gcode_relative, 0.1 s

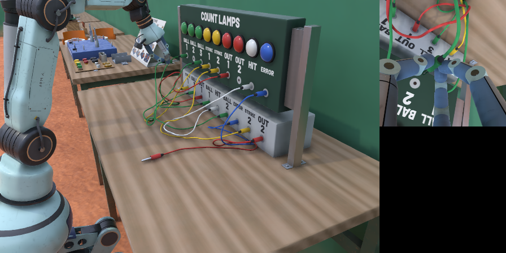R 502 212 190, 41 -2 -91, -8 100 -5, 4, tips 0 -21 145, 1 1 144, -8 1 147. Base. Camera 113 -923 473, 35 83 -43, 91 -41 -3

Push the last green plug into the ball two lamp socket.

G91 G1 X0.0 Y0.0 Z0.0 A0.0 B0.0 C0.0 S31.6
